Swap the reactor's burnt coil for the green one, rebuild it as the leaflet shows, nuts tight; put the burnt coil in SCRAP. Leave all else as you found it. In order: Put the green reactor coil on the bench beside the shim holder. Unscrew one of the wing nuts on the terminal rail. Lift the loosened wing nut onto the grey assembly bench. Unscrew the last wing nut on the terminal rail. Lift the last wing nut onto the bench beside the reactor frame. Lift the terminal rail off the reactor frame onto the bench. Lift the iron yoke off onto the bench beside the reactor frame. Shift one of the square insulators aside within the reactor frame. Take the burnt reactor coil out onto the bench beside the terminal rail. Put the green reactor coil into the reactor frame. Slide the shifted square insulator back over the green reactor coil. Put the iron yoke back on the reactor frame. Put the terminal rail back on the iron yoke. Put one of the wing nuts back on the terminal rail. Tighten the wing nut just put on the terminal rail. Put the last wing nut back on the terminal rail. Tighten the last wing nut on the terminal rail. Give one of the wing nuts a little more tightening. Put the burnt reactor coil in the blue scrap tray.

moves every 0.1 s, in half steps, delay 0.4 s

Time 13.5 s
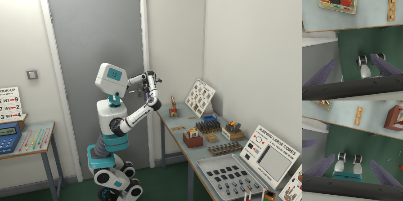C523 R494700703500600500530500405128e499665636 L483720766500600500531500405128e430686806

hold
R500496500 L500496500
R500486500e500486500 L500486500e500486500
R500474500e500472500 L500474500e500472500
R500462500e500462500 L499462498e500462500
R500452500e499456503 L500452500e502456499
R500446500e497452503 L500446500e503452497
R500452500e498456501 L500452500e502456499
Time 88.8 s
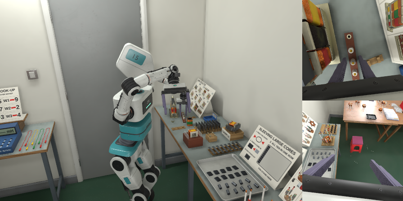C523 R533650561506577436400500491128e468606560 L568757774500600500600500499043e500661788

L455418548
L449428555
L446438558e444486494
L446456558e448494495
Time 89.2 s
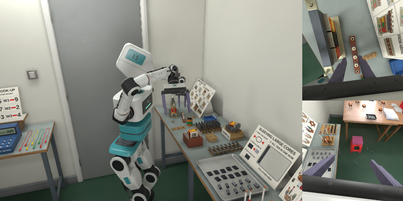C523 R533650561506577436400500491128e468606561 L565736777500600500600500499043e491656788

L450480552e457494494
L466516535
L483542517
L494534507
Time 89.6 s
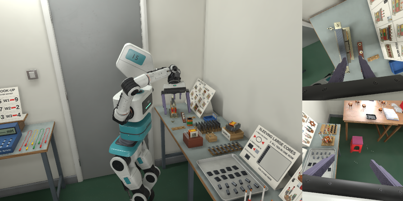C523 R533650561506577436400500491128e468606560 L554719789500600500600500499043e478652787

L499514503
hold
hold
L502526499
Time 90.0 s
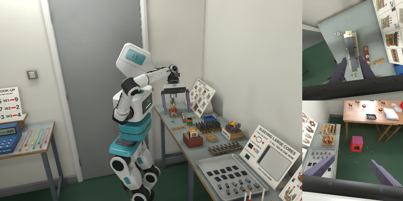C523 R533650561506577436400500491128e468606560 L546721797500600500600500499043e472652786

L502552499
L502560499
L500552500
L500530500
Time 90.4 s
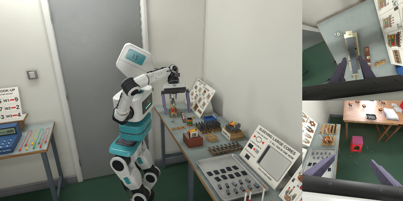C523 R533650561506577436400500491128e468606560 L546723797500600500600500499043e472652786

L500510500
hold
hold
L500500500500500500460
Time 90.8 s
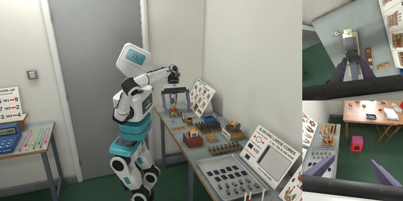C523 R533650561506577436400500491128e468606560 L546734797500600500600500499043e473653787

L500500500500500500460
L500500500500500500460
L500500500500500500462
hold
hold
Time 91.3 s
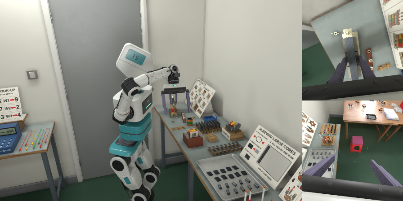C523 R533650561506577436400500491128e468606560 L546736797500600500600500499043e473653787

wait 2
L500474500
L500446500
L500414500
L497394499e492490497
L492402501500496500500
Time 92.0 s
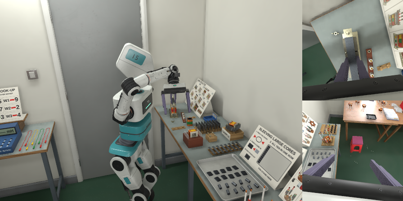C523 R533650561506577436400500491128e468606560 L546736797500600500600500499025e473653787

L484430504500494500500
L472476507500490500500
L462518508500488500500
L456556509500486500500
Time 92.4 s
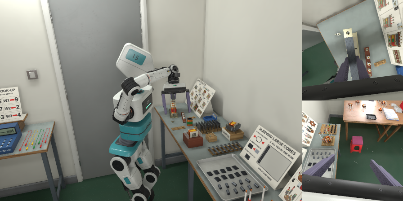C523 R533650561506577436400500491128e468606560 L546720797500600500600500498025e472651786

L455578511500486500500
L457588511500486500500
L459588510500486500500e470518495
L458588508500486500500e480522497
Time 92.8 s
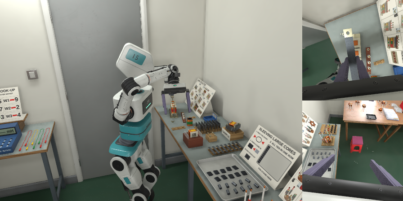C523 R533650561506577436400500491128e468606560 L540715798500600500600500505025e467650785

L460588507500486500500
L468590506500490500500
L478586504500494500500
L487568501
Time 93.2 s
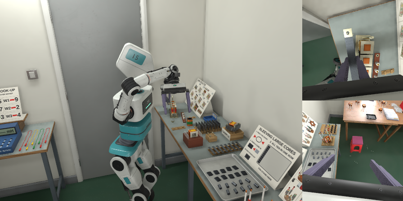C523 R533650561506577436400500491128e468606560 L531734801500600500599500516025e459653783

L496546500
L498524501e506514504
L499508498
hold
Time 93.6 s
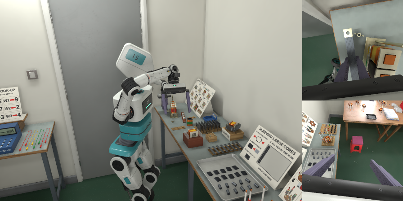C523 R533650561506577436400500491128e468606560 L524756802500600500597500524025e458657784

L499500498500498500514
hold
L500500500500500500500
hold
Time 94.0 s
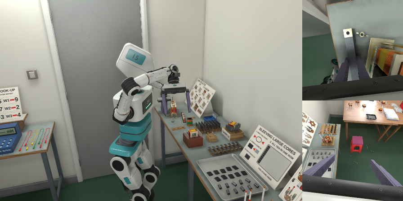C523 R533650561506577436400500491128e468606560 L523763802500600500597500524025e460660785

hold
hold
hold
hold
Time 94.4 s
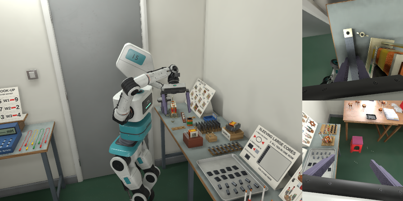C523 R533650561506577436400500491128e468606560 L523764802500600500597500525025e460660785

L500470500
L500438500
L503416497500502500500
L509406496500504500506e487476490
L521404494500508500500e498480494
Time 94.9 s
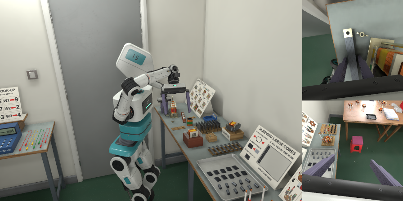C523 R533650561506577436400500491128e468606560 L523763802500600500597500525039e460660785

L534408493498512501515e513482501
L551418488499516503500e534490510
L567432484501522502521
L572448482500524500500
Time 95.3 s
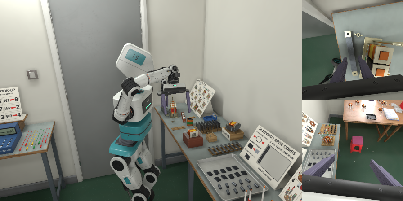C523 R533650561506577436400500491128e468606560 L525744802500600500597499523039e456654782

L569466484500522500500
L549502487498516501500
L528530493500510500500
L510528498
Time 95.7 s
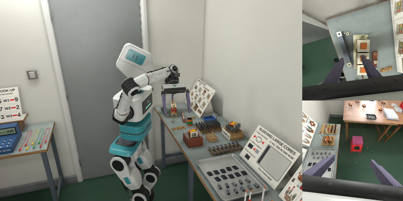C523 R533650561506577436400500491128e468606560 L537727799500600501600500509063e462652784

hold
hold
hold
L500520500
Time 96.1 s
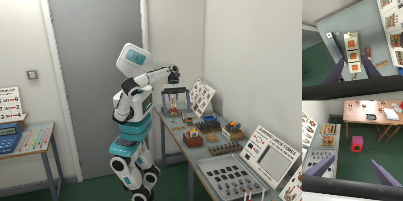C523 R533650561506577436400500491128e468606560 L546729797499600500600501499063e472653787

L500540500
L500544500
L500536500
L500520500
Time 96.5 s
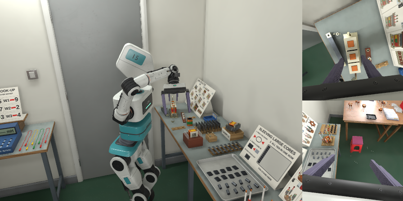C523 R533650561506577436400500491128e468606560 L546729797500600500600500499063e472653787

hold
L500500500
L500500500500500500460
L500500500500500500460
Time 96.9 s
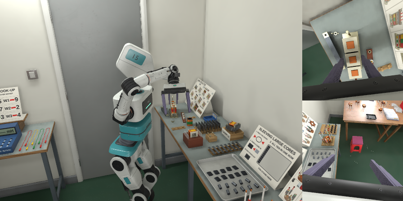C523 R533650561506577436400500491128e468606560 L546738797500600500600500499063e473654787

L500500500500500500460
hold
L500500500500500500490
L500500500500500500490
L500500500500500500490
hold
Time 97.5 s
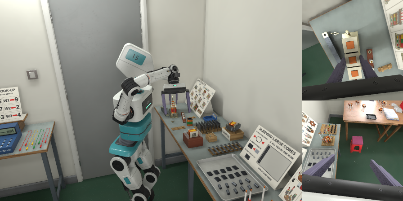C523 R533650561506577436400500491128e468606560 L546738797500600500600500499049e473654787

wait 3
L500494500
L500488500
L500482500
L500480500
L500486494
L500492485
L499498464e494504500
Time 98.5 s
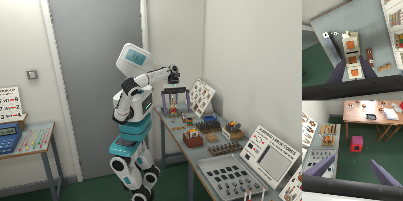C523 R533650561506577436400500491128e468606560 L546737797500600500600500499049e473654787

L498500445
L499502444
L499502455
L500502474
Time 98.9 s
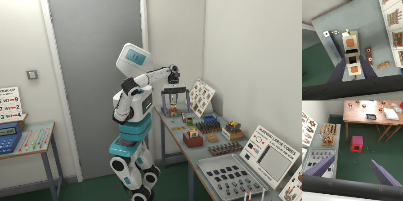C523 R533650561506577436400500491128e468606560 L546734795500600501600500499049e473653787

hold
L499500498497500499500
L500500500
hold
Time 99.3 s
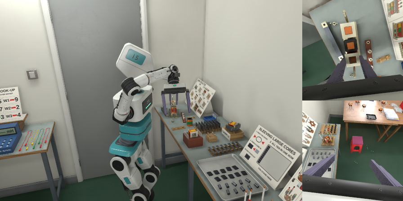C523 R533650561506577436400500491128e468606560 L546734784500600501600500499049e472653787

hold
L500506500
L500510500
L500512500
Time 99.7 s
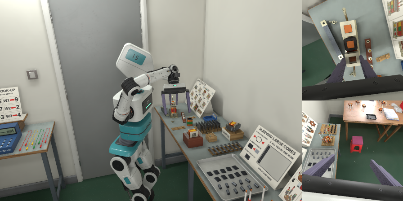C523 R533650561506577436400500491128e468606560 L546734783500600500600500499049e472653787

L500510500
L500506500
hold
hold
L500502500500500500514
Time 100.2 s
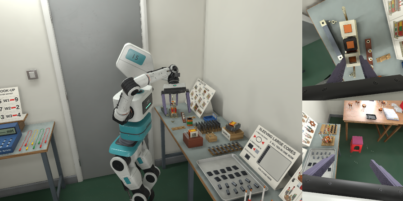C523 R533650561506577436400500491128e468606560 L546736783500600500600500499049e472653787

hold
hold
hold
hold
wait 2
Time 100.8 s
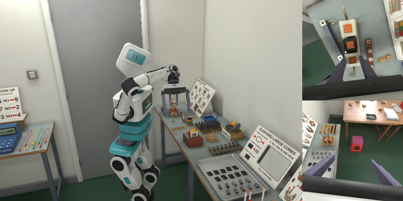C523 R533650561506577436400500491128e468606560 L546737783500600500600500499049e472653787

hold
L501472502
L500446506
L500438526
L499446546501500502503
L499480556e501506502
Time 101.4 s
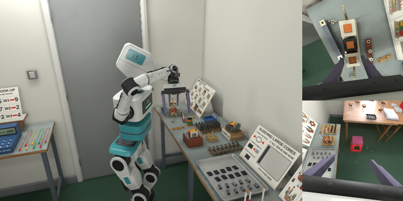C523 R533650561506577436400500491128e468606560 L546737783500600500600500499063e472653787

L500520554500500500500
L501544536
L502548516
L500530504
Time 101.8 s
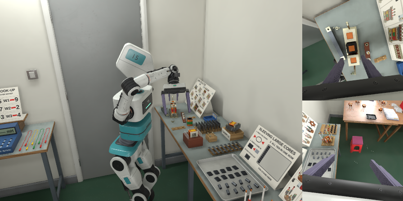C523 R533650561506577436400500491128e468606560 L546724790500600500600500499063e471652786

hold
L500500500
hold
hold
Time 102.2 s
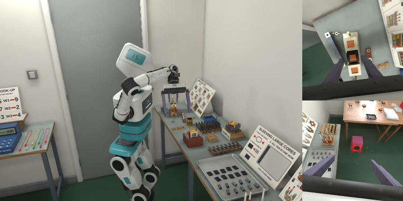C523 R533650561506577436400500491128e468606560 L546733797500600500600500499066e472654787

hold
L500528500
L502554499
L503560501
L500552500
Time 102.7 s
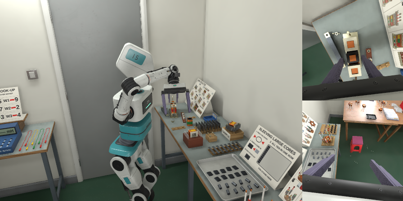C523 R533650561506577436400500491128e468606560 L546733797500600500600500499066e472654787

L499530498
L500510500
hold
hold
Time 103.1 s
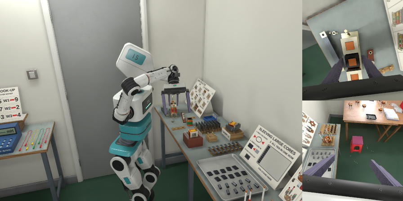C523 R533650561506577436400500491128e468606560 L546744797500600500600500499066e474655788

L500500500500500500460
L500500500500500500460
L500500500500500500460
L500500500500500500460
L500500500500500500490
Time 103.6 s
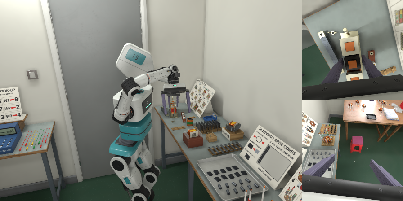C523 R533650561506577436400500491128e468606560 L546746797500600500600500499066e475656788

L500500500500500500490
L500500500500500500490
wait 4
L500476500
L500450500
L500428500e486496497
L499420498
